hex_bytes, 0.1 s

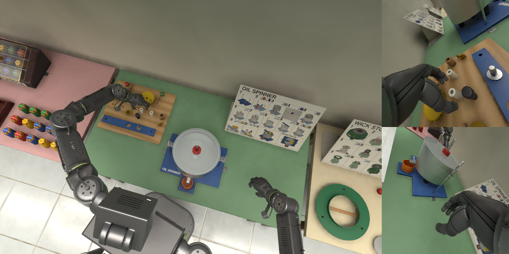R 325 1087 117, 0 100 0, -51 0 86, 28, tips 13 19 104, 18 60 106, 3 60 105, -11 60 102, -23 62 92. L -238 1188 566, 0 100 0, -100 0 -6, 52, tips 12 -7 105, 20 -71 105, 6 -72 105, -8 -34 56, -18 -33 50. Base. Camera 2055, 3 93 36, 100 -3 0

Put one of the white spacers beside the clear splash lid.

800800800800800800A6780080080080080080080080080080080080080080080080080085E8008008007888007E2800800821800800821800800800800800800800800800800
